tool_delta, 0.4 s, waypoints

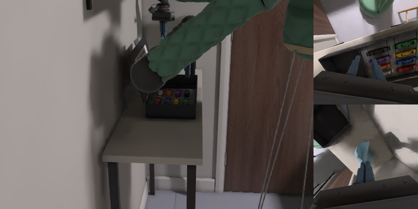R 29 362 1977, 0 100 0, -86 0 51, 2. L 139 470 1618, 0 100 0, -60 0 -80, 34. Base. Camera 593, -1 35 94, 100 2 0

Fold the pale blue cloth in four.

R469460554500500500498 L500499500500500500500
